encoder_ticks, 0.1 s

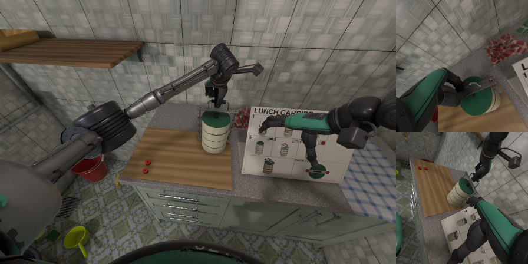R joints 138 80 -139 133 -90 48 -172, 376 -198 1182, 0 0 -100, 73 68 0, 96, tips 15 -33 109, 21 126 110, 3 127 111, -13 127 108, -30 122 87. L joints 70 11 -61 77 34 -93 58, 575 1 1171, -8 1 -100, -99 -14 8, 0, tips 18 -47 122, 23 -54 125, 8 -48 123, -10 -43 56, -22 -42 51. Torso joints 445. Base. Head 8 45. Camera 81 11 1507, 70 10 -71, 14 -99 0
3623,2964,468,3558,1021,2592,90,96,15,-33,109,21,126,110,3,127,111,-13,127,108,-30,122,87,2845,2168,1354,2920,2435,985,2712,0,18,-47,122,23,-54,125,8,-48,123,-10,-43,56,-22,-42,51,445,0,0,2048,2141,2559

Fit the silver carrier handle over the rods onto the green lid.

3623,2964,468,3558,1020,2592,90,96,15,-33,110,21,127,110,4,127,111,-13,127,108,-30,123,87,2838,2170,1351,2922,2431,991,2714,0,19,-67,112,20,-40,119,6,-41,118,-10,-44,55,-21,-41,52,445,0,0,2048,2141,2559
